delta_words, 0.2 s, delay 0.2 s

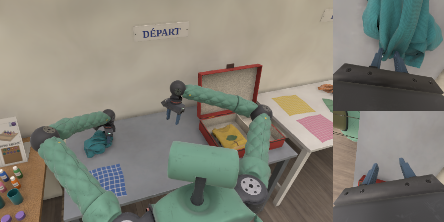R 50 881 1030, -11 99 -13, -76 0 65, 58. L -388 1142 1118, -13 99 -5, -32 0 95, 31. Base. Camera 1192, 1 62 78, 100 -1 0

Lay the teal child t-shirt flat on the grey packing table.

R right 0 L right 1 tipaway 0 close 14 B500500500
